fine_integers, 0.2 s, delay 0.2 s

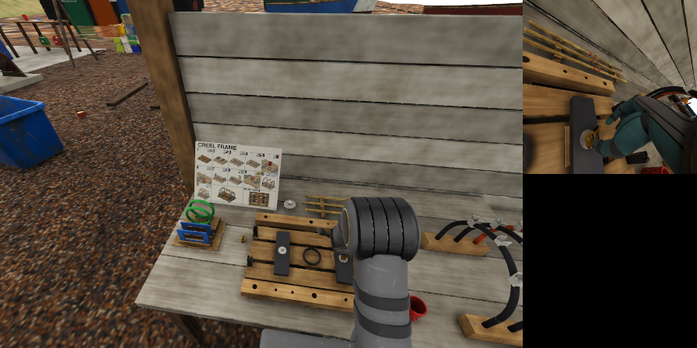R 469 -84 98, 0 -1 -100, 67 -75 0, 18, tips 13 18 104, 13 61 105, 5 37 62. Base. Camera 24 170 814, 75 10 -65, 13 -99 0
46877,-8386,9842,29305,11163,-78,1823,1306,1788,10433,1279,6067,10524,546,3675,6222,0,0,0

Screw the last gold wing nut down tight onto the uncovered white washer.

53703,5462,11134,25384,19209,733,1815,1288,1812,10428,1257,6098,10509,544,3687,6278,2,8,2
